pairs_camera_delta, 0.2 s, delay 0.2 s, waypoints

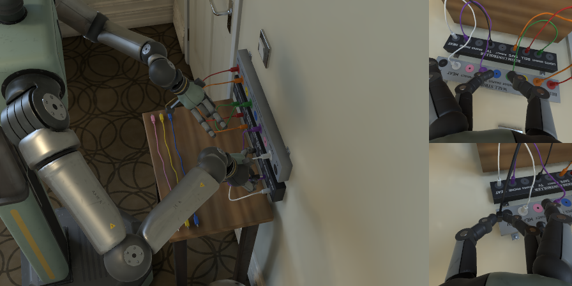R 109 96 1510, 49 21 85, -30 -87 39, 7, tips 0 -14 145, 23 77 145, 0 10 146, -23 77 146. L -5 -105 1643, 62 41 67, -24 -71 66, 23, tips 0 21 145, 23 -102 129, 0 -19 147, -23 -103 129. Base. Camera 1551, 4 -58 -82

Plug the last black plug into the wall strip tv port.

R: position x=+27 y=-10 z=+51 rotation rx=+0.0 ry=-4.0 rz=-3.7 grip=-7 thumb thumb_x=+0 thumb_y=+16 thumb_z=-7 index index_x=+0 index_y=+0 index_z=+0 middle middle_x=+0 middle_y=-25 middle_z=-13 ring ring_x=+0 ring_y=-1 ring_z=+0 | L: position x=-1 y=-14 z=+9 rotation rx=+2.0 ry=-3.3 rz=-6.2 grip=+1 thumb thumb_x=+0 thumb_y=+0 thumb_z=+0 index index_x=+0 index_y=-1 index_z=+0 middle middle_x=+0 middle_y=+0 middle_z=-1 ring ring_x=+0 ring_y=+0 ring_z=+0 | base forward=+0 left=+0 turn_left=+0.0
